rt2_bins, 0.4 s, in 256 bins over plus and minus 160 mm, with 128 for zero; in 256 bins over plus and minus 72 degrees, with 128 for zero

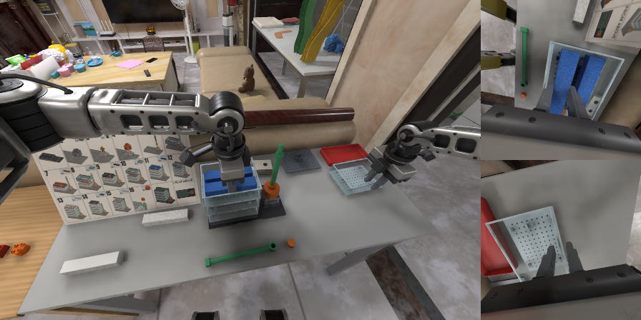R 456 -455 821, 0 0 -100, -98 -19 0, 22. L 387 16 931, 0 0 -100, 99 16 0, 28. Base. Camera 119 -2 1314, 67 -2 -74, -3 -100 0

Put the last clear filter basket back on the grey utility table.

0 128 128 115 128 128 128 205 128 128 120 128 128 128 255 128 128 128
